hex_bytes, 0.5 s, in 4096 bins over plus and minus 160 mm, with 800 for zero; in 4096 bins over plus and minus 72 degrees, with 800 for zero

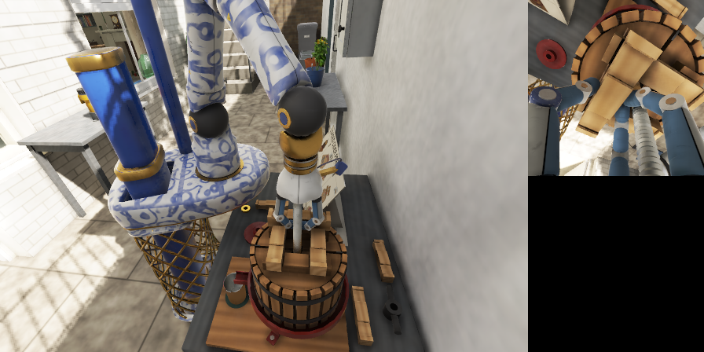R 46 387 365, -1 100 5, -17 5 -98, 22, tips 0 -29 147, 7 13 141, -6 13 141. Base. Camera 701, -4 58 81, 100 8 0

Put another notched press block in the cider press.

81E7AC631800800800AB98007618058F4852838701860838800800800
